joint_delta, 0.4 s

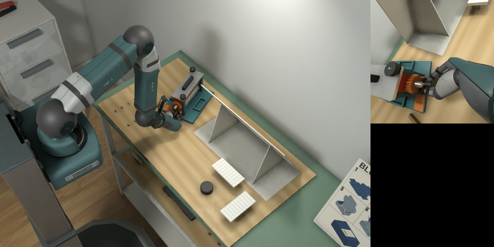R joints -10 68 121 -49 108, 528 114 48, 54 68 -49, 33 -71 -62, 5, tips 14 32 124, 20 59 126, 7 45 63. Torso joints 855. Base. Camera -62 -895 1467, 33 52 -78, 83 -56 -2

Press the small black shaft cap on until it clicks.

R496499486515503495t506528489i500472487m500500501 B500500500
